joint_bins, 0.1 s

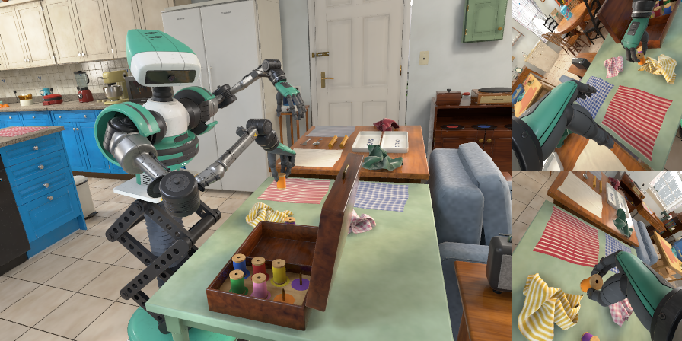R joints 69 26 -60 109 66 -75 2, 445 62 147, 1 0 -100, 35 94 0, 25, tips 15 26 125, 24 66 125, 6 66 126, -10 41 57, -22 41 52. L joints 97 98 -62 121 110 -75 -9, 399 336 304, 0 0 -100, -82 57 0, 96, tips 15 12 123, 21 -106 124, 4 -106 125, -13 -107 122, -28 -104 102. Torso joints 218. Base. Camera 815 -1041 564, -37 87 -32, 93 36 -9

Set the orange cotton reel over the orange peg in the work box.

127 140 131 129 137 131 119 27 129 129 128 128 128 128 128 127 128 128 128 128 128 128 128 128 128 128 128 128 128 128 255 128 128 128 128 128 128 128 128 128 128 128 128 128 128 128 128 128 128 128
